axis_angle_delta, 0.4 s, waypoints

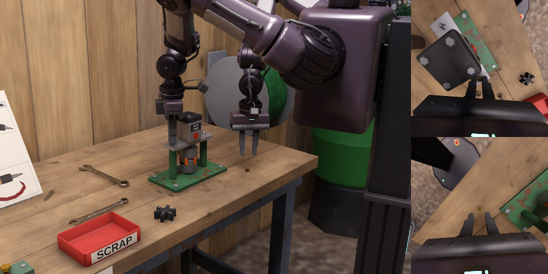R 307 -80 68, 0 0 -100, 83 56 0, 26. L 468 98 134, 0 0 -100, -60 80 0, 12. Base. Camera -168 1164 578, 42 -84 -33, -89 -45 1

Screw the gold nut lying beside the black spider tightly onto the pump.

right position: 0.0 0.0 0.0; rotation: 0.17 -0.89 -0.41 0.4
left position: 0.0 0.0 0.0; rotation: 0.10 0.25 0.96 0.2; gripper: 2.7
base: 0.0 0.0 0.0
